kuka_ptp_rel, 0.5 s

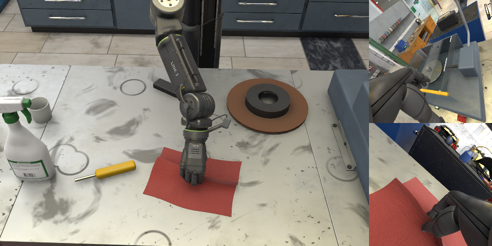R joints 45 58 -66 43 54 -33 52, 521 -634 14, 1 0 -100, 67 -74 1, 0, tips 12 30 105, 18 41 105, 3 41 106, -11 39 103, -23 40 92. L joints 123 11 -110 86 87 -69 77, 568 -29 399, 0 0 -100, -100 0 0, 81, tips 13 10 103, 18 -89 104, 3 -90 105, -11 -90 102, -24 -88 86. Torso joints 867. Camera 939 -1079 827, -52 49 -70, 68 73 0

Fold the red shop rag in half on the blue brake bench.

R: PTP_REL {A1 0.24, A2 9.10, A3 1.00, A4 14.20, A5 -1.03, A6 -0.45, A7 -3.50}
R: SET_thumb({thumb_x 0.1, thumb_y 0.8, thumb_z -1.1})
L: PTP_REL {A1 0.07, A2 0.28, A3 -0.01, A4 0.32, A5 -0.05, A6 0.05, A7 0.08}
